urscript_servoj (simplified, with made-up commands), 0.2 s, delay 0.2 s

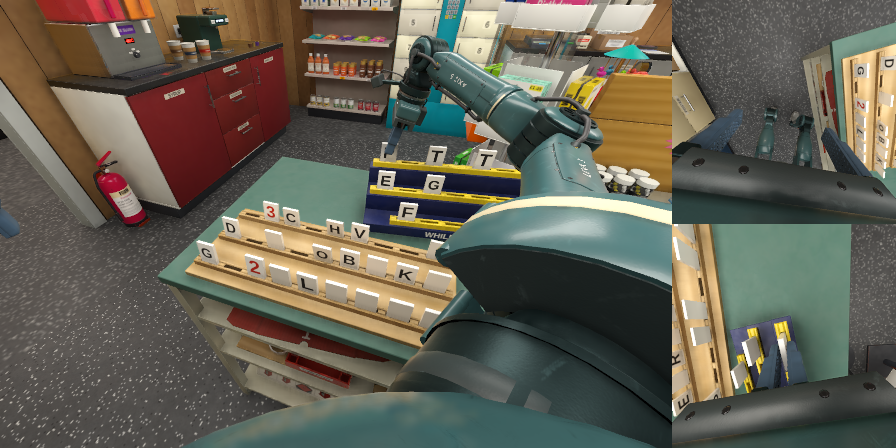R joints 83 76 -67 63 -88 94 -51, 461 -591 174, 20 14 -97, 61 -80 1, 10. L joints 124 28 -100 89 -60 97 -120, 447 107 306, 0 0 -100, 0 -100 0, 110. Torso joints 337. Base. Head -43 41. Camera 90 -57 473, 55 -51 -66, -68 -73 0
right: servoj([1.4421, 1.3273, -1.1617, 1.0914, -1.5444, 1.6485, -0.8828])
right: rq_move(232)
left: servoj([2.1662, 0.4853, -1.7454, 1.5566, -1.0504, 1.6912, -2.0860])
left: rq_move(0)
set_torso([0.337])
set_base([0.000, 0.000, 0.0000])
set_head([-0.7504, 0.7223])

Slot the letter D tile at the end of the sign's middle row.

right: servoj([1.4984, 1.3098, -1.1393, 1.0760, -1.5735, 1.7169, -0.8750])
right: rq_move(204)
left: servoj([2.1664, 0.4850, -1.7453, 1.5555, -1.0501, 1.6917, -2.0865])
set_base([0.000, 0.000, -0.0004])
